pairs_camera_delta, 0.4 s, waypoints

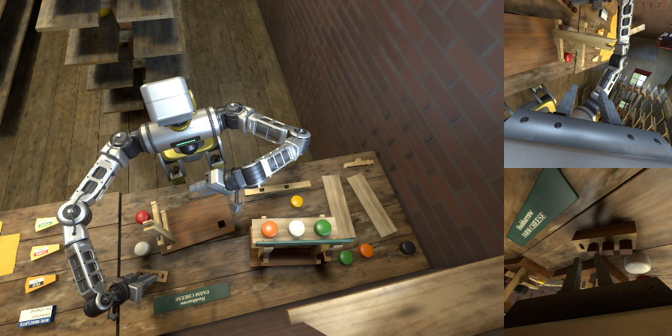R -386 417 932, 35 5 93, -93 -8 36, 24. L -176 73 801, -87 27 42, -50 -34 -80, 39. Base. Camera 1119, 4 -43 -90

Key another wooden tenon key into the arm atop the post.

R: position x=-1 y=+4 z=+8 | L: position x=+0 y=+0 z=+0
